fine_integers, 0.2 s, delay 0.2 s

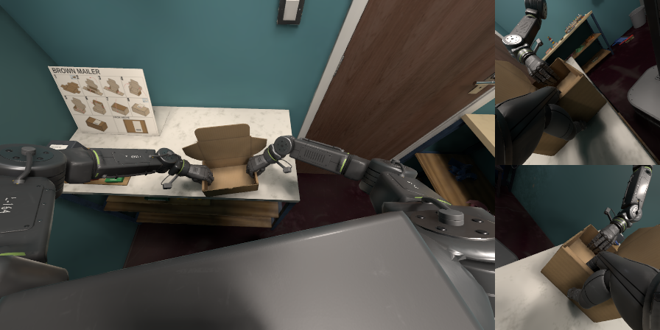R 428 -105 31, -1 9 -100, -2 100 9, 3, tips 13 29 103, 18 45 106, 3 45 105, -11 44 102, -23 44 91. L 437 106 16, -2 -8 -100, 17 98 -9, 3, tips 13 -34 103, 17 -50 105, 5 -50 104, -11 -48 102, -23 -48 91. Base. Camera 119 -15 668, 49 -10 -86, -19 -98 0
42774,-10479,3100,279,-31329,-1385,307,1302,2936,10349,1767,4531,10556,252,4477,10516,-1109,4414,10206,-2330,4417,9135,43734,10627,1561,-2695,-31117,1342,301,1345,-3435,10309,1675,-5031,10493,464,-4961,10407,-1106,-4838,10197,-2317,-4817,9148,0,0,0

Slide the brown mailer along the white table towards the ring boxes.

42799,-10611,3060,188,-31321,-1369,0,1725,6246,8530,1587,2368,9422,401,3428,9965,-995,3869,9980,-2256,4290,9099,43790,10673,1555,-2643,-31125,1360,0,1545,-6435,8509,1670,-2849,9407,364,-4061,9907,-1006,-4238,9997,-2267,-4710,9120,1996,10995,-554
